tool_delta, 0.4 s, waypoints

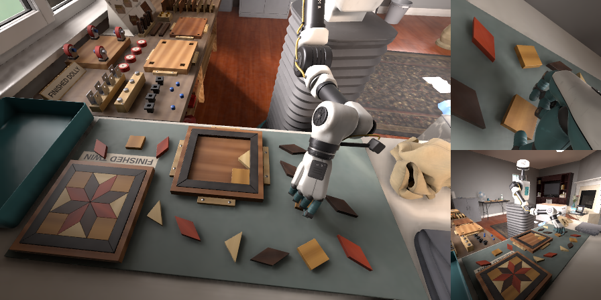R 220 517 253, 1 100 0, -37 1 -93, 30, tips 16 16 107, 16 79 107, 6 43 74, -10 40 66, -21 39 60. Base. Camera 538, 1 77 64, 100 -1 0

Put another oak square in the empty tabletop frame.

R500500510500500500501t500500500i500500500m500501499r500500500l500500500 B500500500
